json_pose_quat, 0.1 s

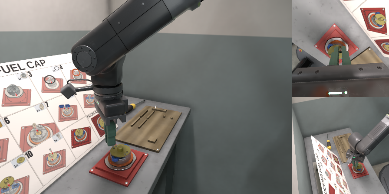R 597 160 67, 0 0 -100, 87 -49 0, 7. Base. Camera 295 455 344, 51 -78 -35, -83 -56 2
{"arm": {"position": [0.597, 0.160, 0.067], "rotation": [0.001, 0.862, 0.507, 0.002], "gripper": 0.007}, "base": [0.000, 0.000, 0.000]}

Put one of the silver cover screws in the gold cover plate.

{"arm": {"position": [0.597, 0.160, 0.065], "gripper": 0.005}}
